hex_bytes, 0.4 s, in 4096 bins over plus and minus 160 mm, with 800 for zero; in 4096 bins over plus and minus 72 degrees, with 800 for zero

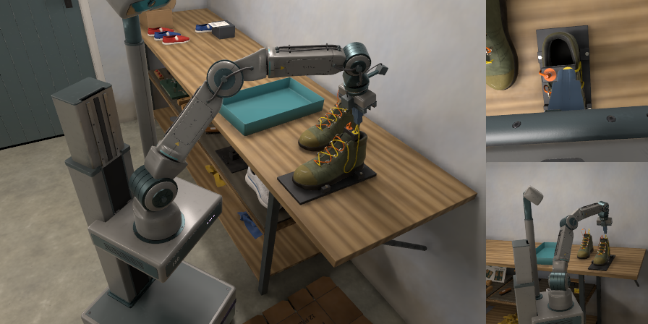R 382 588 964, 30 94 17, 48 0 -88, 0. Base. Camera 820, 2 62 78, 100 -4 0

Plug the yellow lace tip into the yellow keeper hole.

7D6805875800800800FEE800800800
